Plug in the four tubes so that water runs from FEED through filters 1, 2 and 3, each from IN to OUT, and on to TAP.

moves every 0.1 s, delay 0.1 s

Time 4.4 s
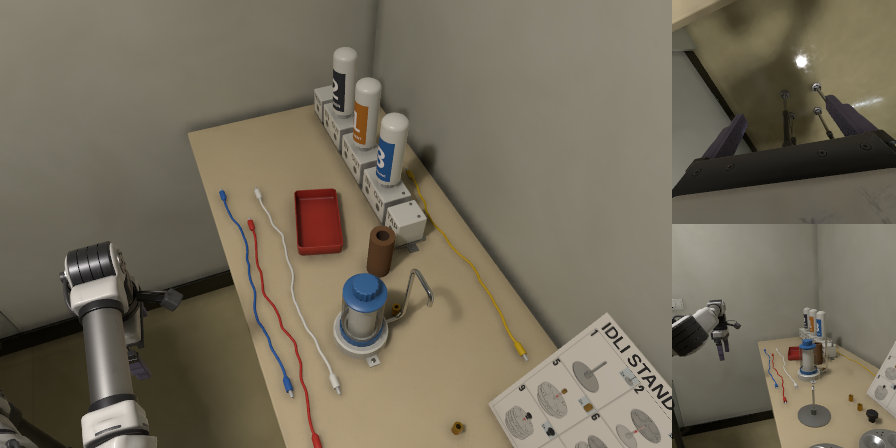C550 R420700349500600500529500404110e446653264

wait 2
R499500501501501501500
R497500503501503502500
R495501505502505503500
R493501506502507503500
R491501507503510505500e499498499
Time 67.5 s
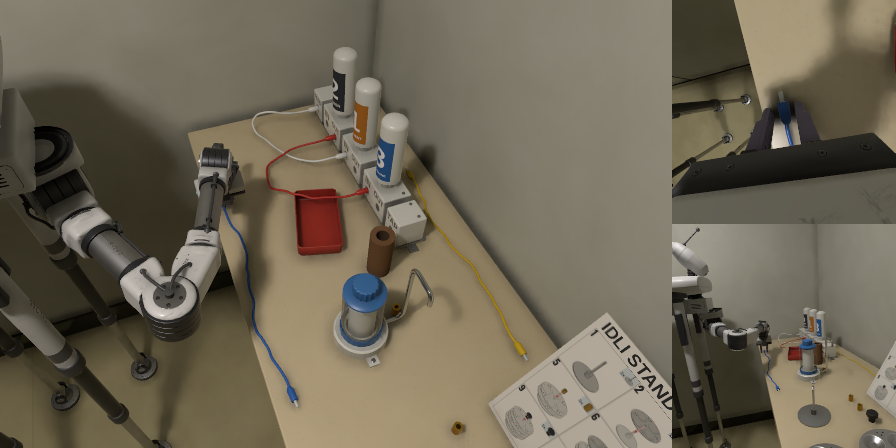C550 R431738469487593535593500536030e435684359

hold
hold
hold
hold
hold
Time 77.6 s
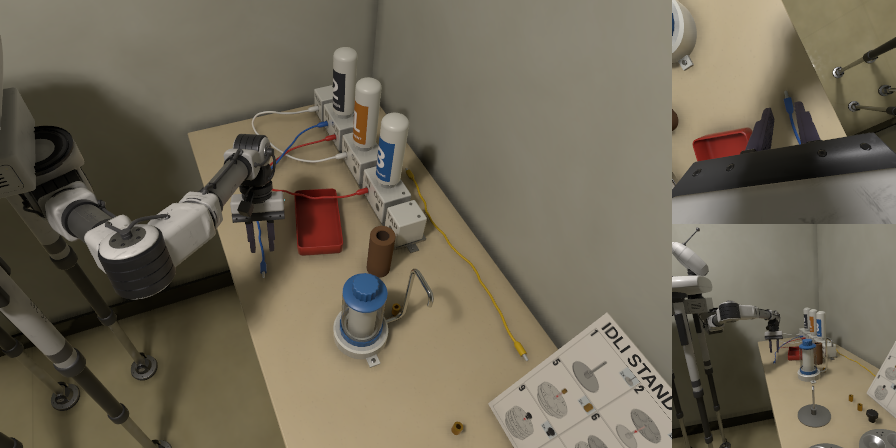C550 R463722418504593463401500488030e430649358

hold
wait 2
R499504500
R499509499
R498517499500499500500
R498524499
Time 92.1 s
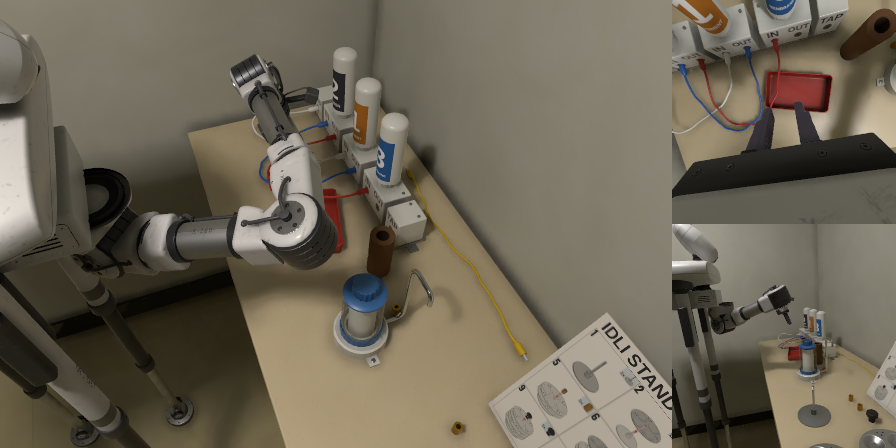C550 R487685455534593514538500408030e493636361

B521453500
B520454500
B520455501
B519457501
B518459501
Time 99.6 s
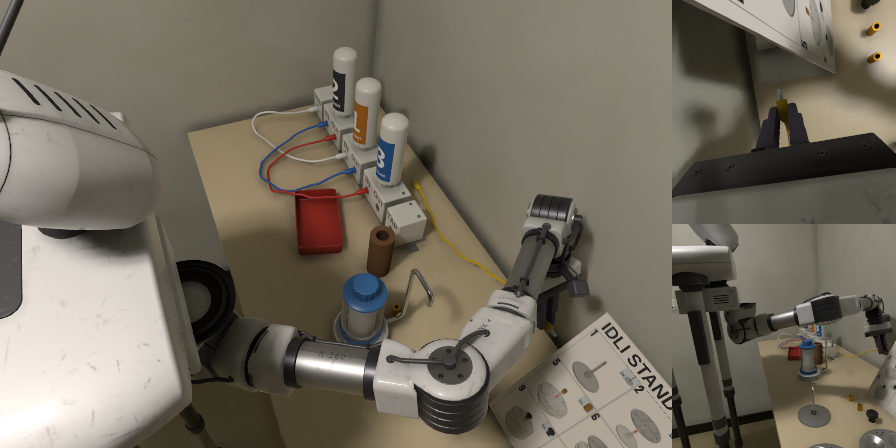C550 R602701363517593467411500454013e539645311

R500435490500493500500e488470496
R501435490500493500500e488470498
R500435491500492500500e488471501
R500435491500492501500e488472503
R500437492500492500500e489474506
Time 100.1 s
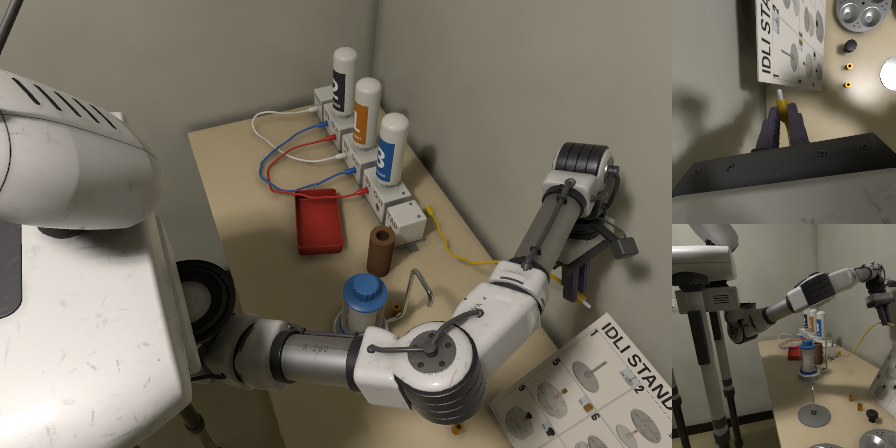C550 R602668358522593470418500442013e532629309

R499444497500491500500e490477508
R497455504499488500500e492482509
R496473518499483500500e496489508
R494491531500478500500e500497506
R493508543500474500500e505505505
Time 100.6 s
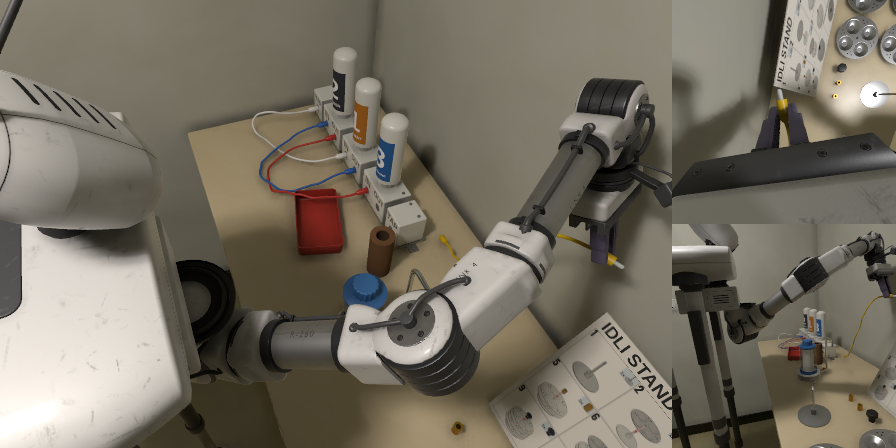C550 R601642359528593474432500427013e528619313

R492517549500472501500e508510506
R491521552500471501500e510512508
R491520552501470500500e510513509
R491520552501470500500e510514511
R490520552500471500500e511515514
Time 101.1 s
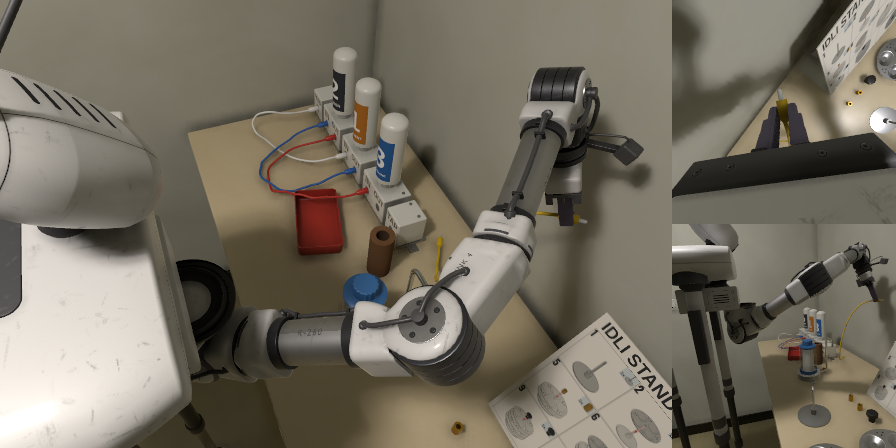C550 R597649383536593490475500403013e532623316

R490520552500471501500e511515517
R491520552500471501500e511516519
R490520551500471500500e510516520
R487521550501472500500e510516520
R480522543501477500500e508515514
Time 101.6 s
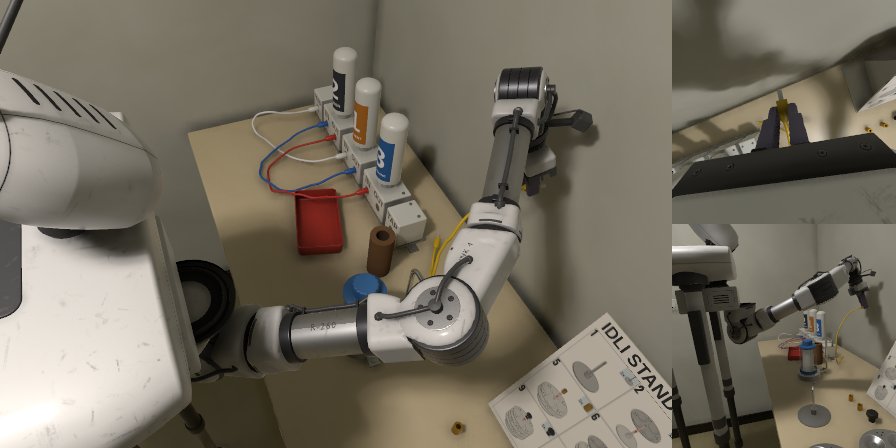C550 R592659410536593509526499404013e537631326

R471523534500483500500e506513508
R459524523500490500500e503509500
R449526515e501505495
R444527509
R442527507
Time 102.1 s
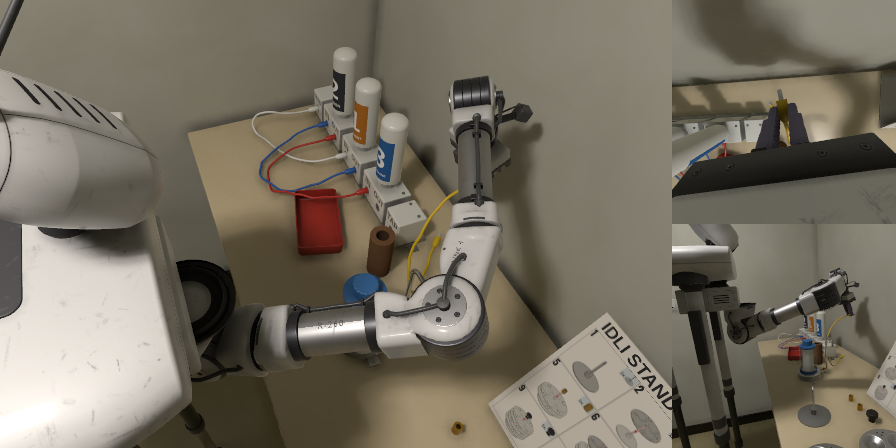C550 R574672426533592519551500414013e539636329

R441527506e501503502
R441527507500501501500e501501507
R441527507e501501512
R443529509500502501500e502503519
R450533514500502500500e503505527
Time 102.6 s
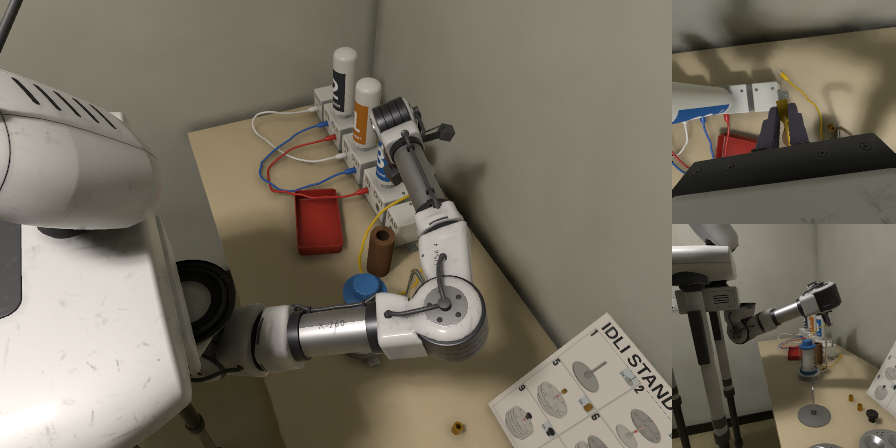C550 R544685429533593519550500413013e540638330

R459538520500503500500e503508535
R468544526500504500500
R476548531500504500500
R481550534500505500500e499524548
R484550534500505500500e496525547
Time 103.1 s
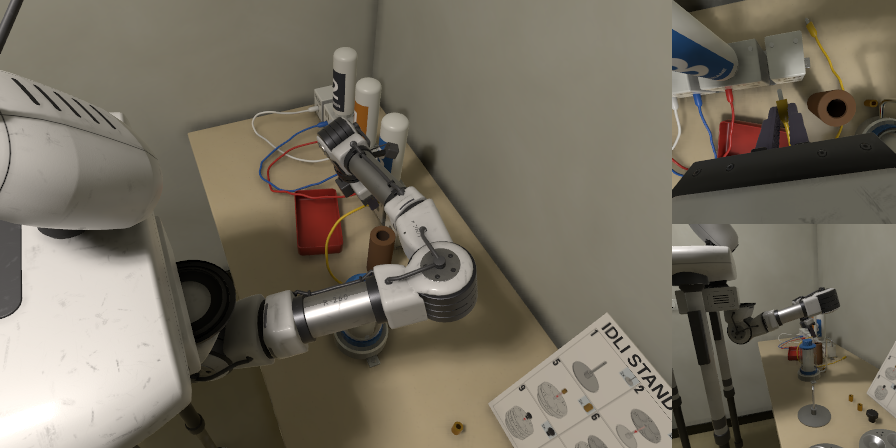C550 R524706440534593516545500411013e541644349

R489545530501504500500e495523538
R494538525501503500500
R501527517
R504518511500501500500
R505509505
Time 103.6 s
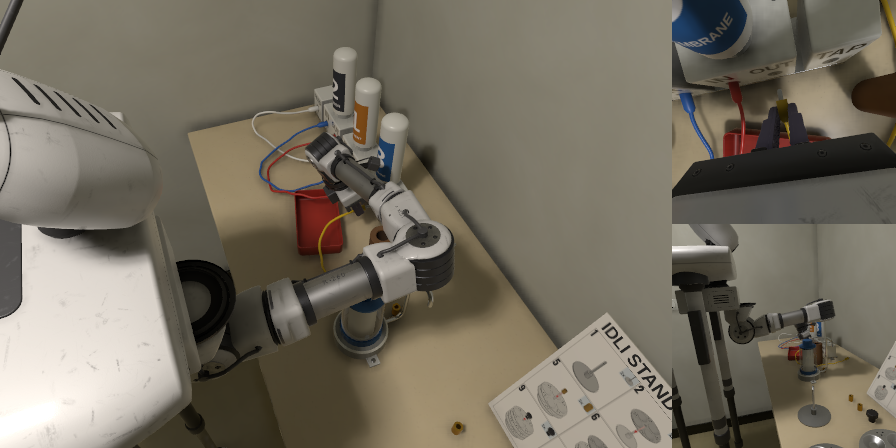C550 R519727454535593514539500408013e538655368

R503504502
hold
hold
hold
hold
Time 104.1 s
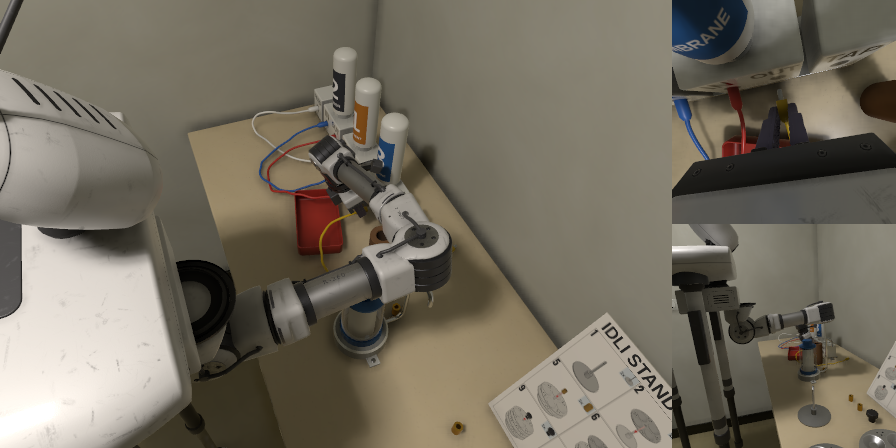C550 R521730456535593514538500408013e538657368

hold
hold
hold
hold
R501500500
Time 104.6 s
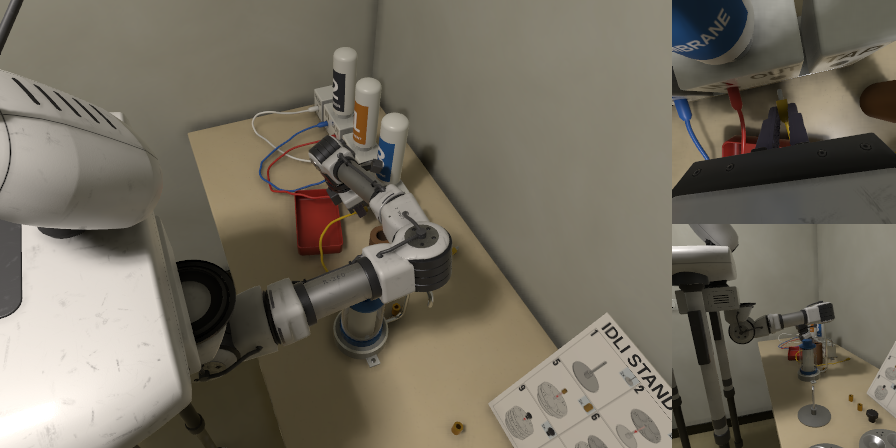C550 R521730455535593514538500408013e538657368

R502502500
R504503501501500499500
R505503501
R506501502
R506500502
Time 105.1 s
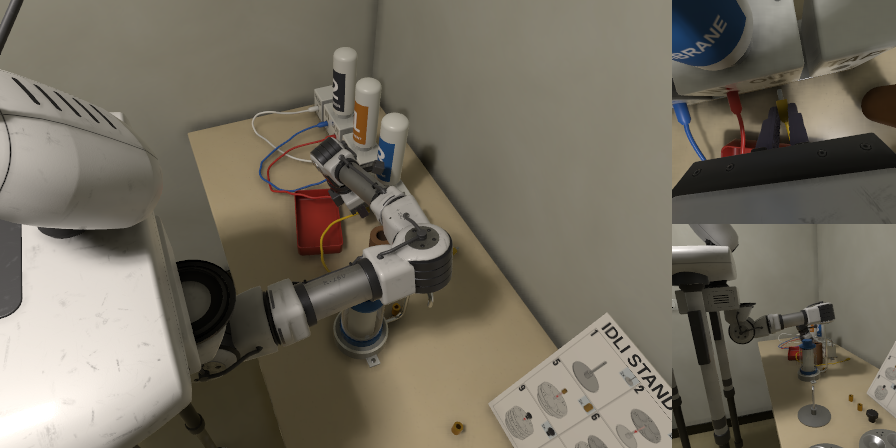C550 R522731456536592515538500408013e538658368

R505500502
R505500502
R506500502
R506500503e499498502
R506500503e499497502
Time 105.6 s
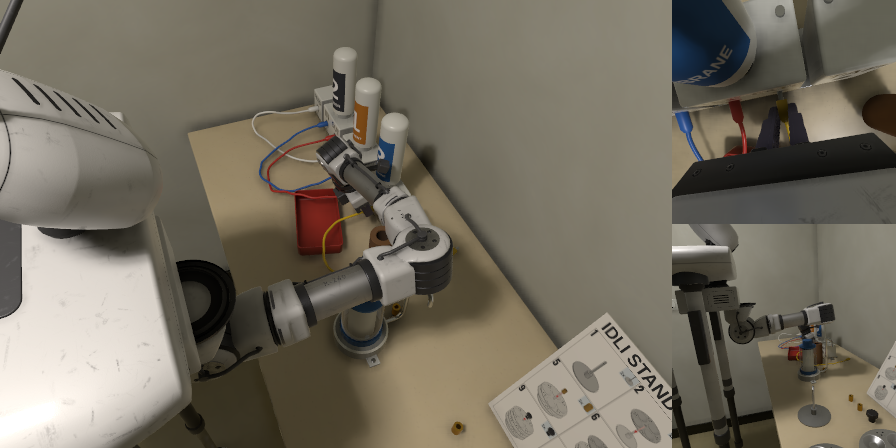C550 R525731457535592515538500408013e538658368

R507500503
R509500503501501499500
R509501503501501498500
R510501504
R512501504501501497500
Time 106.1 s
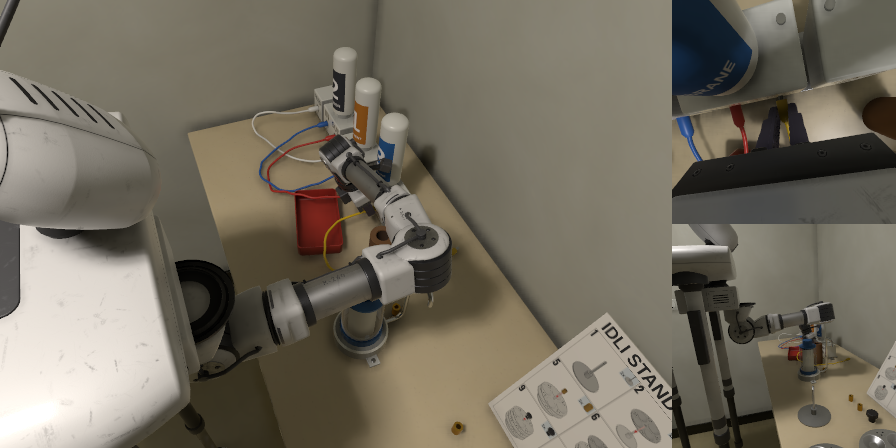C550 R526731457535592514538500407013e538658368

R514502504502501497500
R516502505
R518502505502501496500
R518502505
R519502505
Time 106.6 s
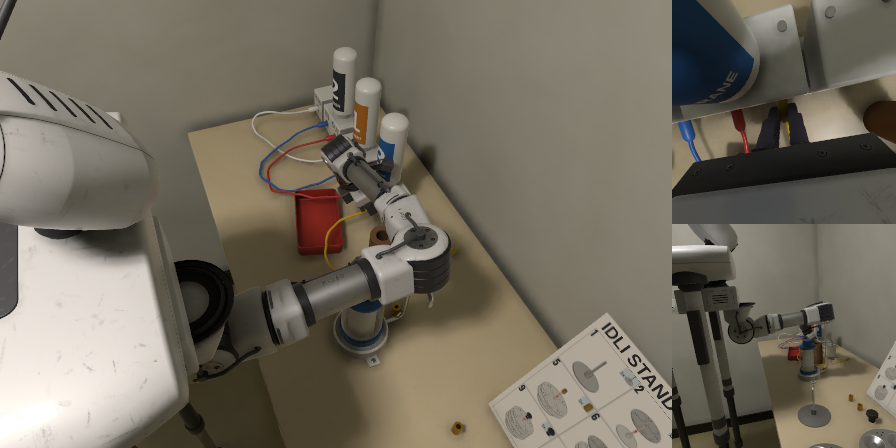C550 R528731458536592514537500407013e538658368

R522502506
R502502501500500500500
hold
hold
hold
